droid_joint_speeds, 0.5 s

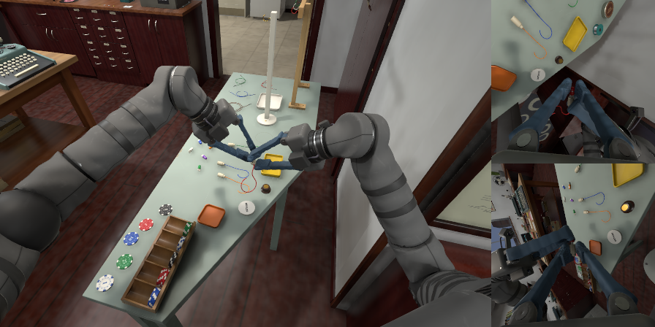R joints 11 32 4 129 -149 99 40, 515 -212 188, 58 57 -59, -36 -46 -81, 12. L joints 72 -1 -66 67 -121 89 29, 556 -207 179, -9 -59 -81, -6 -80 59, 8. Camera 96 -28 629, 67 -24 -70, -35 -94 0

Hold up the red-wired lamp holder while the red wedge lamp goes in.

[0.00, 0.00, 0.00, 0.00, 0.00, 0.00, 0.00, 0.95, -0.01, 0.03, 0.00, 0.08, -0.01, 0.00, 0.05, 1.00]
